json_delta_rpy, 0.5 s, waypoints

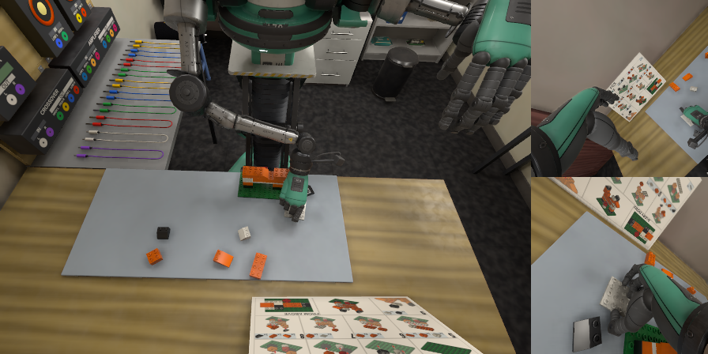R 437 90 12, 3 -1 -100, 98 -17 3, 33, tips 15 13 109, 16 79 109, 6 44 69, -10 41 61, -21 40 56. L 457 261 486, 0 0 -100, -97 25 0, 96, tips 15 12 123, 21 -106 124, 4 -106 125, -13 -107 122, -28 -104 102. Base. Camera 773 -18 739, -53 1 -85, -3 100 3

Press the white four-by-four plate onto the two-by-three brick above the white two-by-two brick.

{"right": {"position": {"x": 0.5, "y": -0.5, "z": 15.7}, "rotation": {"roll": -0.1, "pitch": 0.3, "yaw": 0.1}, "grip": 0.18, "thumb": {"thumb_x": 1.1, "thumb_y": 6.9, "thumb_z": -0.8}, "index": {"index_x": 1.0, "index_y": -6.5, "index_z": -1.5}, "middle": {"middle_x": 0.0, "middle_y": 0.0, "middle_z": -1.8}, "ring": {"ring_x": -1.0, "ring_y": 1.4, "ring_z": -1.8}, "little": {"little_x": -0.1, "little_y": 0.4, "little_z": -2.1}}, "left": {"position": {"x": 0.9, "y": 0.4, "z": -0.3}}, "base": {"forward": 0.0, "left": 0.1, "turn_left": 0.0}}
